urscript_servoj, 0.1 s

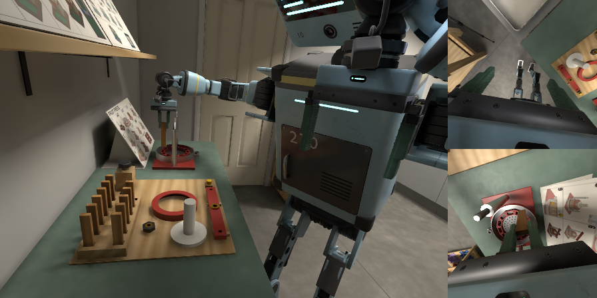R joints 118 115 -94 96 -94 97 -75, 203 -693 203, 1 1 -100, 82 -57 1, 23. L joints 116 36 -68 108 108 -114 78, 402 159 385, 0 0 -100, 0 -100 0, 110. Torso joints 480. Base. Camera 760 266 494, -67 -66 -34, -72 69 8
servoj([2.0644, 2.0107, -1.6452, 1.6771, -1.6374, 1.6857, -1.3017]) # right
rq_move(202) # right
servoj([2.0251, 0.6238, -1.1798, 1.8855, 1.8768, -1.9853, 1.3537]) # left
rq_move(0) # left
set_torso([0.480])
set_base([0.000, 0.000, 0.0000])

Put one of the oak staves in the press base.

servoj([2.0551, 2.0901, -1.6074, 1.5813, -1.6627, 1.7032, -1.4797]) # right
rq_move(255) # right
servoj([2.0263, 0.6235, -1.1793, 1.8852, 1.8772, -1.9863, 1.3543]) # left
